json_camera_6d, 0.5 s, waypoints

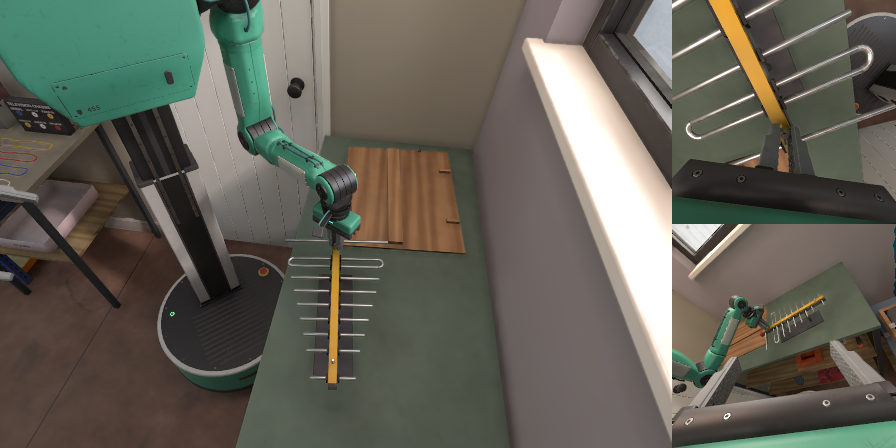R -478 17 560, 87 21 45, -8 95 -29, 110. L 0 50 975, 0 66 75, -82 -44 38, 11. Base. Camera 908, 1 -65 -76
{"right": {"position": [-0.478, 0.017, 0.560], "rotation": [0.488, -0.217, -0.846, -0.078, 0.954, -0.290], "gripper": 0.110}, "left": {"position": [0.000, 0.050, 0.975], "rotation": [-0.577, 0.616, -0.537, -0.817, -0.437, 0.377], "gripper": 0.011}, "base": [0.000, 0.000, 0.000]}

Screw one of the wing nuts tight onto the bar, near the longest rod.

{"right": {"position": [-0.478, 0.017, 0.560], "rotation": [0.487, -0.217, -0.846, -0.078, 0.954, -0.290], "gripper": 0.110}, "left": {"position": [0.000, 0.050, 0.975], "rotation": [-0.999, -0.040, 0.027, 0.048, -0.753, 0.656], "gripper": 0.001}, "base": [0.000, 0.000, -0.001]}
